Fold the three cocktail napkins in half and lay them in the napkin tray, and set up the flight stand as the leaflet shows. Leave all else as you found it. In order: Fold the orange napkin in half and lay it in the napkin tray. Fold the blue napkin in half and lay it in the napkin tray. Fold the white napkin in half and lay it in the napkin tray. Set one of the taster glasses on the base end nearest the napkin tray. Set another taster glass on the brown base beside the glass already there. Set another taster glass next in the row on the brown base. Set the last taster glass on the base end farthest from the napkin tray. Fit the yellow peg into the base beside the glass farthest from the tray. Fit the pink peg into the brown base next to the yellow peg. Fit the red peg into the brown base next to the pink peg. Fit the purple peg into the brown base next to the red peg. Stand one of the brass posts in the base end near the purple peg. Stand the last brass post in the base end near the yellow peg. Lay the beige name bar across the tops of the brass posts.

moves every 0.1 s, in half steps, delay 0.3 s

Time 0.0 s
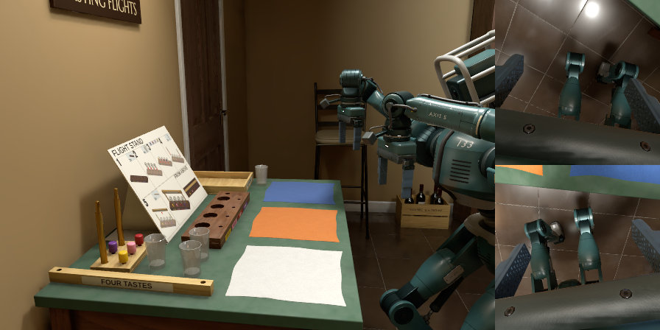C514 R581569594499600500484500599110e610527663 L589581508500600500485500599110e640538455

hold
B503498505
B510493518
B521485535
B530479550
B538475562
B541473569
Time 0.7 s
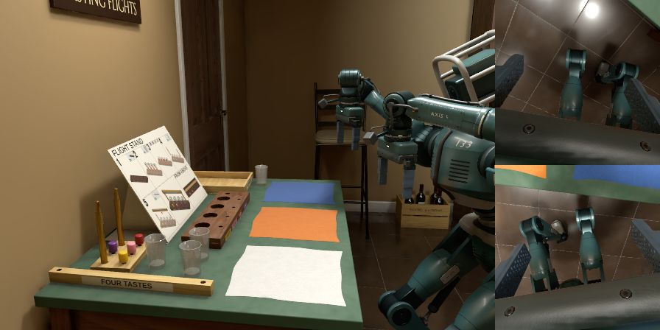C514 R576569591499600500480500598110e601527662 L588580505499600500480500598110e642538455

B542472569
B538474564
B533478555
B524484541
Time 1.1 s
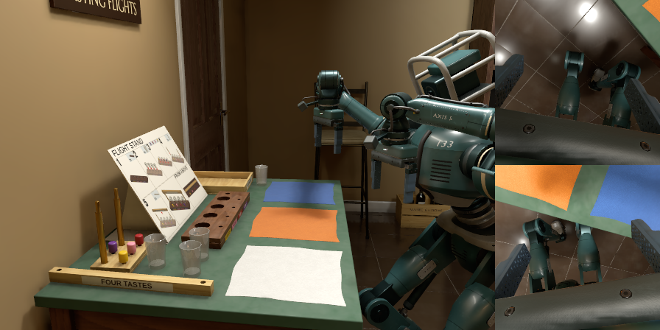C514 R558569580499600500464500593110e576527655 L584581498500600500465500593110e645538457

B514491524
hold
hold
hold
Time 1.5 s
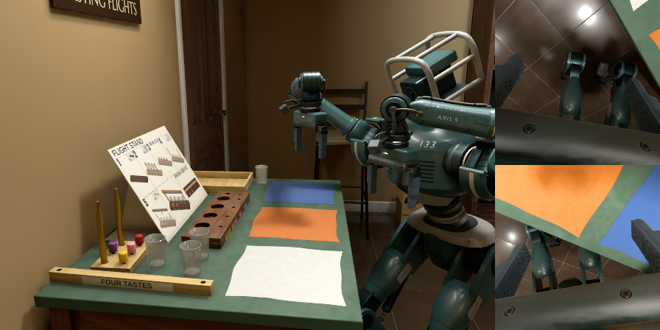C514 R543569568500600500450500587110e546527642 L582581490500600500451500587110e649538459

hold
hold
hold
R480514494500512500491 L484508533500510500491
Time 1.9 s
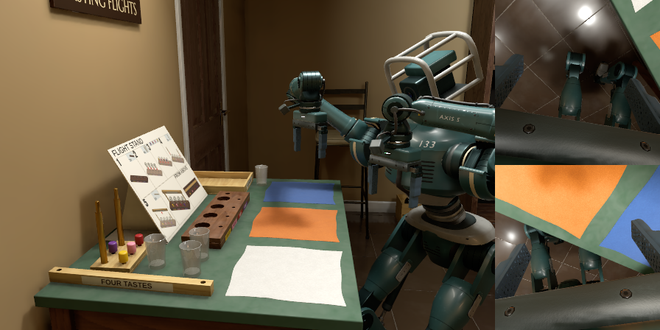C514 R544569568499600500450500587110e546527642 L582581490500600500451500587110e649538459

R461528487500522500482 L469514565500522500482
R449536484500528500500 L459520581500528500500
R450534485500528500487 L462518580500528500482e436488531
R453534485500528500500 L462518580500528500500e436488535
R451534484500526500490 L461518582500526500490e433494539
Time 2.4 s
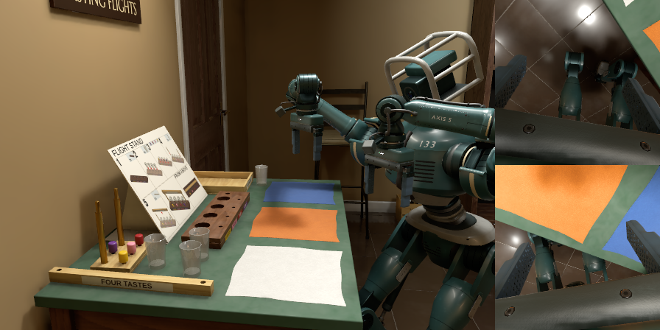C514 R540572566499600500457500590096e545529641 L579582496500600499457500590100e644537461

R450534485500526500500 L462520580503526499500e434500541
R451532484500528500490 L462518580502528501491e436500545
R451534484500528500500 L462518580502528501500e437502548
R451534484500528500491 L462518580500528500490e437504552
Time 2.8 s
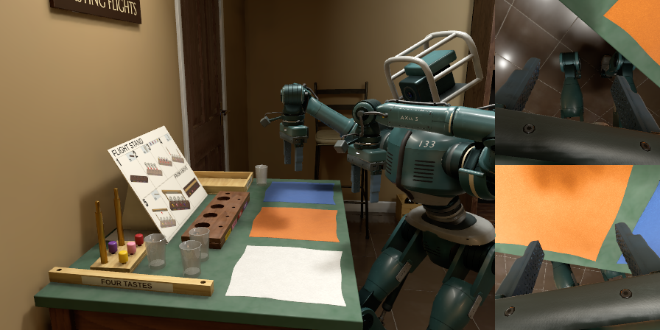C514 R530579563500600500476500597074e543531637 L571586513500600499476501597074e630535468

R450534485500528500500 L460518579500526500500e439508556
R450534485500528500490 L462518580500526500490e442512558
R450534485499526502500 L462518580502528501500e447512561
R456532484499524502500 L465518575502526501500e453512560
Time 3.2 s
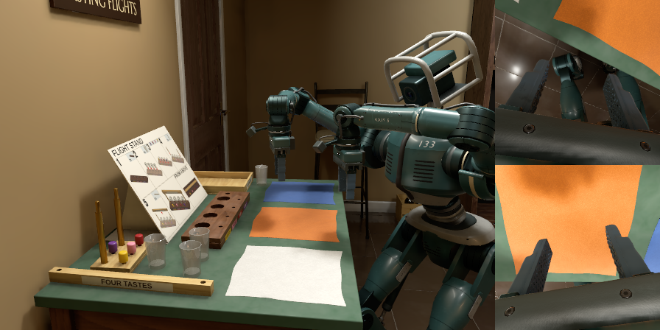C514 R518587559500600501498499600056e540535631 L562590531500600499499501600055e613536481

R473520490500516500500 L477512547500516500500
hold
hold
R500498500
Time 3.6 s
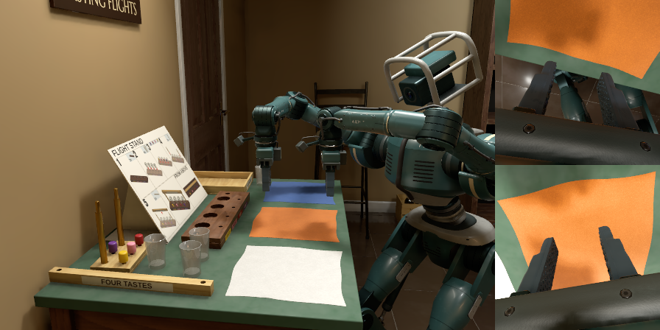C514 R509593557500600500515500599046e538538627 L555593546500600500515500599046e605538491

hold
hold
R502526501 L500524500
R502552504 L500550500502500501500
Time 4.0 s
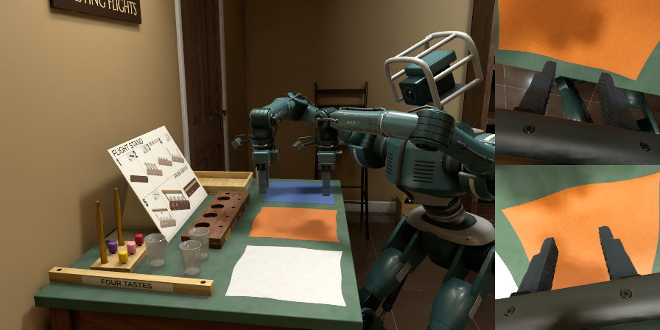C514 R508594556500600500517500598046e538538626 L554594548500600500518500598046e603539493

R500568507500502500500 L500566500
R501564506e493516507 L503564499
R502564504 L503564499
R501560503 L501560498e492522497
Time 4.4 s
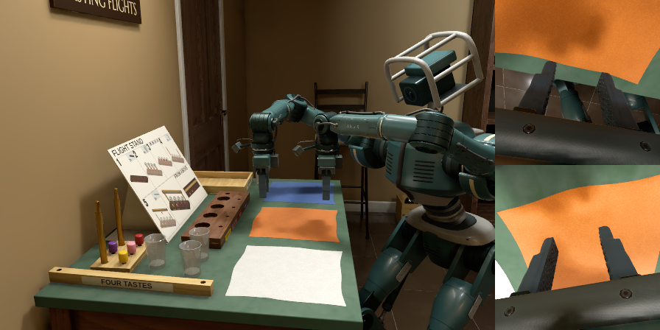C514 R508599556500600500517500598046e537540626 L554599548500600500518500598046e603541492

R500548504 L500546500
R501530503 L501528503
L502514501
R500504500
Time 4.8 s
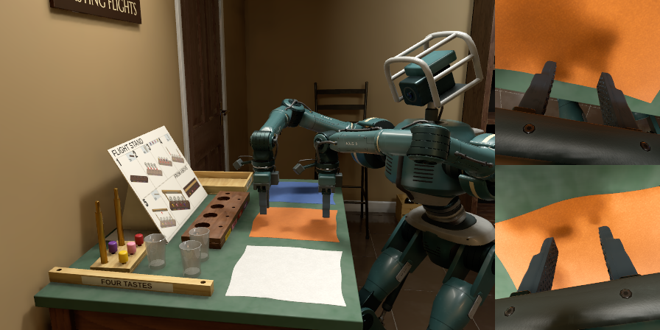C514 R508613557500600500518500598046e535545627 L554613548500600500518500598046e600547491

hold
hold
hold
R501502498 L498502499
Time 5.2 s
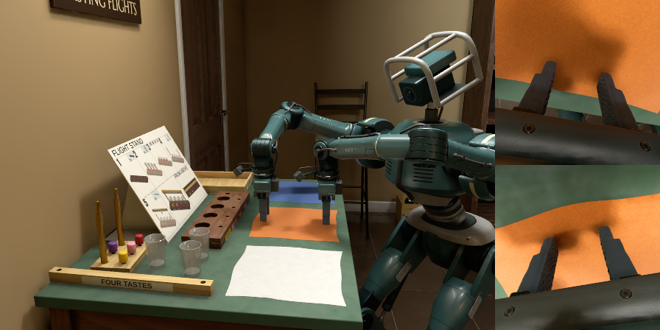C514 R508616558500600500518500598046e534546627 L554616548500600500518500598046e600548491

R501506498 L500504500
R500508500 L500508500
R500506500 L500508500
R500506500 L500506500
R500508500 L500506500
R500508500 L500506500
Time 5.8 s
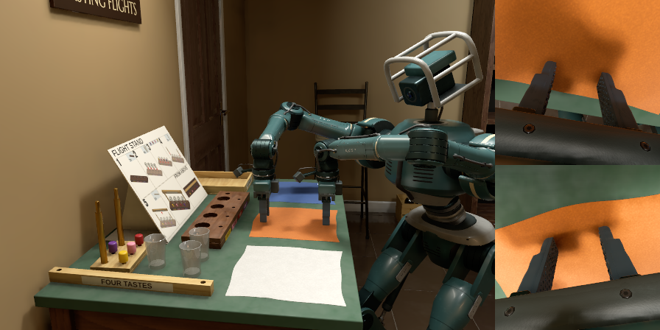C514 R509617558500600500518500598046e534547627 L554617548500600500518500598046e600549491

R500508500 L500508500
R500506500 L500506500
R500508500 L500506500
L500508500
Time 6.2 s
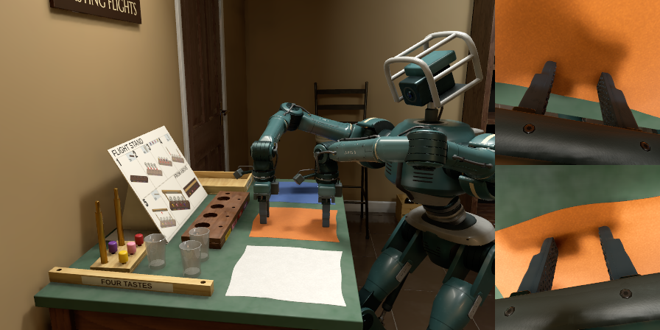C514 R509618558500600500518500598046e534547627 L554618548500600500518500598046e600550491

hold
hold
L500506500
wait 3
R500508500500500500493 L500506500502500501492
hold
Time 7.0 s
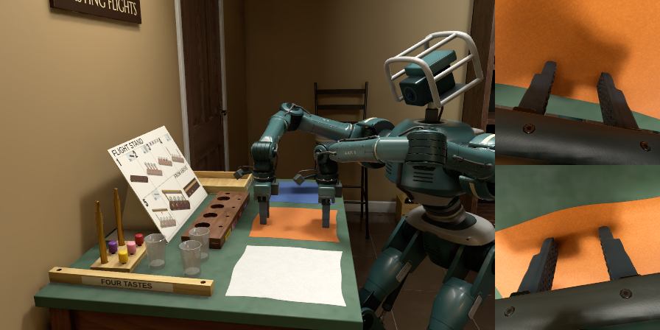C514 R509619558500600500518500598046e534547627 L554619548500600500518500598046e600550491

hold
L501506503501500498500
R500506500501500498494 L501506503501500498495
hold
hold
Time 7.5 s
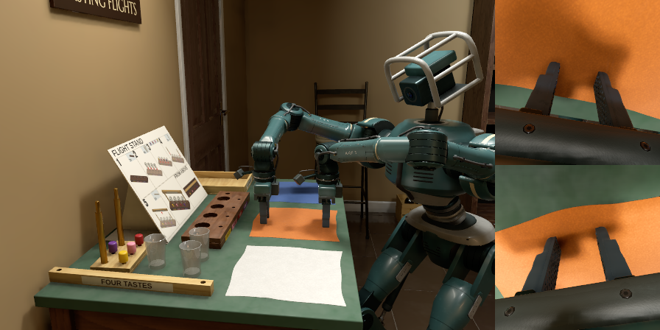C514 R509619558499600500518500598039e534547627 L554619548499600500518500598039e600550490

R499508502
R499508502500500500493 L500506500501500498493
hold
hold
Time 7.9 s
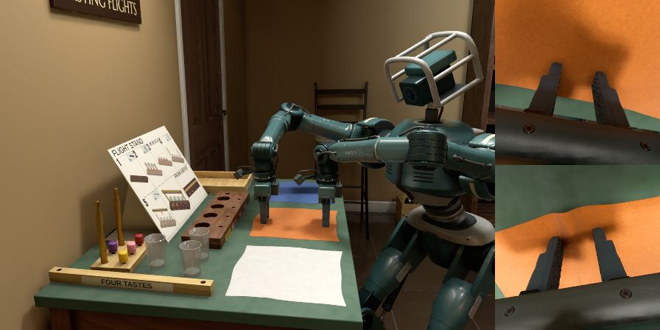C514 R509619557500600500518500598034e534547627 L554619548499600500518500598034e600550491

L501508503502500501500
R499508502501500498495 L501506503502500501494
hold
hold
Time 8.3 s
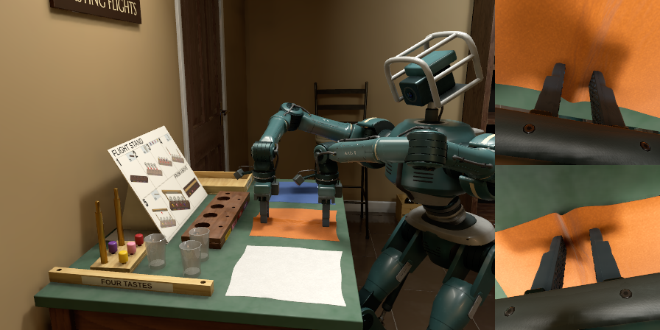C514 R509619558499600500518500598027e534547627 L554619548500600500518500598028e600550491

hold
R499508502500500500493 L499508502501500498493
hold
L501506503
hold
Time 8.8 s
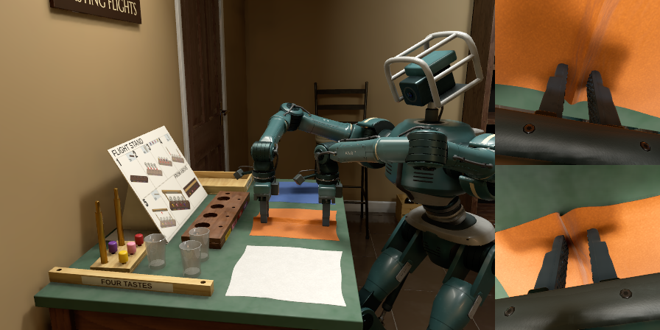C514 R509619557500600500518500598018e534547627 L554619548499600500518500598018e600550491

R500508500501500498494 L502506501502500501494
hold
hold
hold
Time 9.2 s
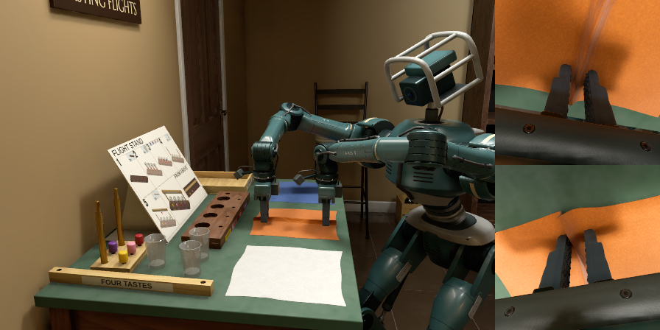C514 R509619558499600500518500598012e534547627 L554619548500600500518500598012e600550491

R499508502500500500497 L499508502501500498497
L499508502501500498497
L501506503
hold
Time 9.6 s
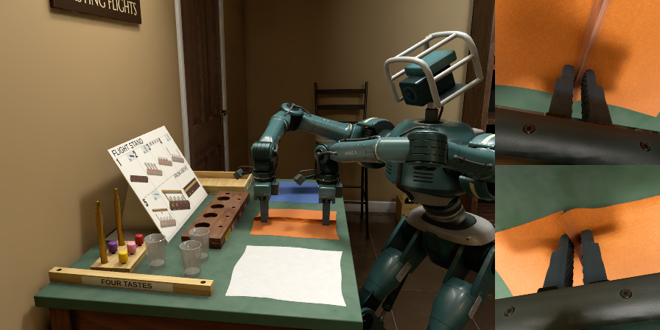C514 R509619557500600500518500598007e534547627 L554619548499600500518500598006e600550490

R500508500501500498495 L501506503500500500495
hold
L500508500
L500506500
hold
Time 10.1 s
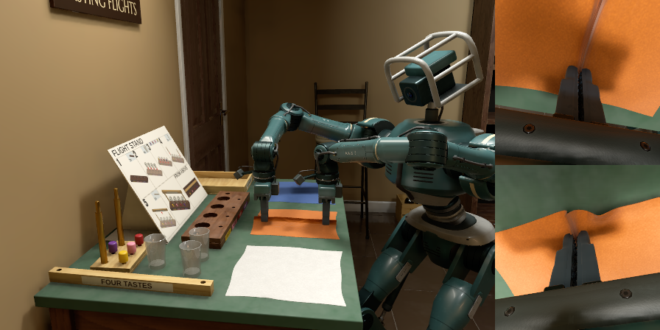C514 R508619557500600500518500598002e534547627 L554619548499600500518500598002e600550491

hold
hold
L500508500
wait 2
R501490503 L500490500
R501472503 L500472500
R500456500 L500456500
R500452500 L501454503
R500454500 L500456500
